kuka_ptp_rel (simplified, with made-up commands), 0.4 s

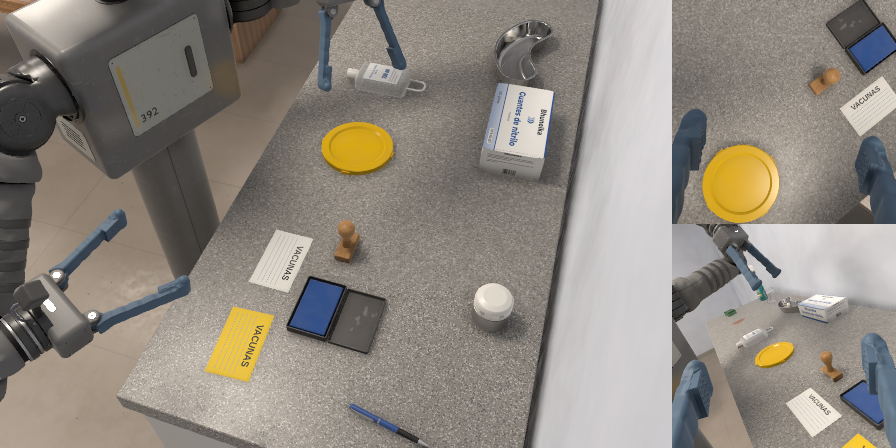R joints 19 38 20 113 -89 114 -68, 398 -251 268, 1 100 -7, 98 -2 -18, 124. L joints 93 62 -47 139 -120 128 13, 367 215 279, 39 -20 -90, -37 -93 4, 124. Camera 953 -442 940, -46 45 -77, 73 68 -4

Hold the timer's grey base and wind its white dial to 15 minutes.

R: PTP_REL {A1 1.48, A2 0.62, A3 -2.83, A4 -0.53, A5 -1.72, A6 -0.79, A7 -0.46}
R: GRIP(84.0)
L: PTP_REL {A1 -0.82, A2 -0.76, A3 -0.54, A4 0.62, A5 -2.59, A6 -1.26, A7 2.51}
L: GRIP(84.0)
